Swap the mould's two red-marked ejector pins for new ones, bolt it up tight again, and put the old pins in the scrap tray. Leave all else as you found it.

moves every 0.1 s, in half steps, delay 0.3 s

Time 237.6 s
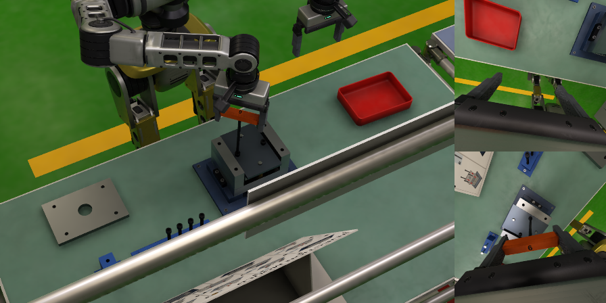C553 R508807499500600500408500540089e437755507 L557814568500600500411500454110e583763635

R500508500500516500500
R500510500
R500508500500502500500
hold
hold
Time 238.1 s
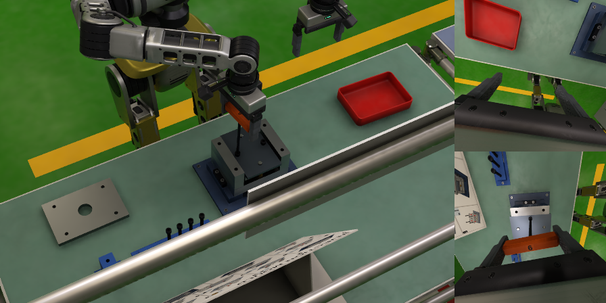C553 R508809499500600500440500580089e437752509 L557814568500600500411500454110e583763635

hold
R500498500500478500500
R500498500500450500500
R500500500500420500500
R500500500500398500500
R500500500500388500500
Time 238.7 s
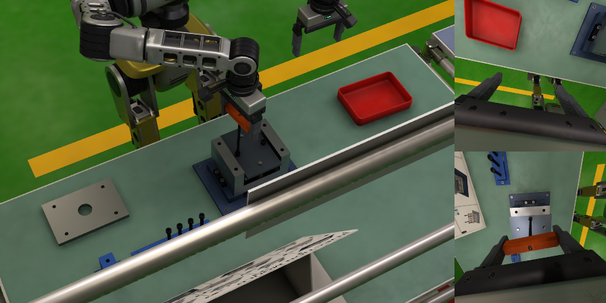C553 R508809499500600500436500577089e437753509 L557814568500600500411500454110e583763635

R500500500500386500500
R500500500500384500500
R500500500500384500500
R500500500500384500500
R500500500500384500500e501510496
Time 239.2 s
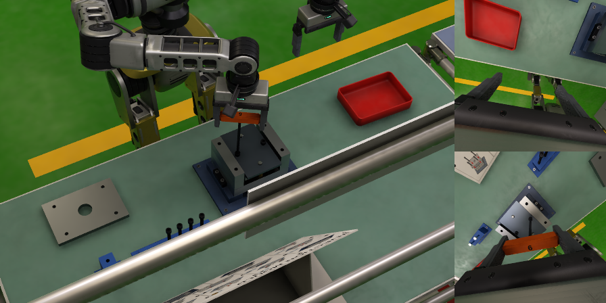C553 R508809499500600500400500498089e436757506 L557814568500600500411500454110e583763635

R500500500500384500500
R500500500500384500500
R500500500500384500500
R500500500500384500500
R500500500500384500500
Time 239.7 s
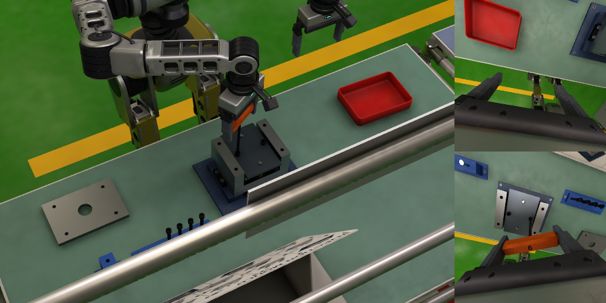C553 R508809500500600500454500411089e437761505 L557814568500600500411500454110e583763635

R500500500500384500500e500508497
R500500500500384500500
R500500500500384500500
R500500500502384501500
R498500499502384501500
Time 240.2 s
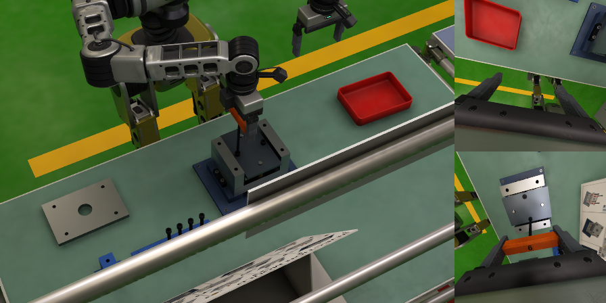C553 R508809500500600499555500417089e437765503 L557814568500600500411500454110e583763635

R500500500502384501500
R500500500502384501500e501506498
R500500500502384501500
R500500500502384501500
R500500500502384501500
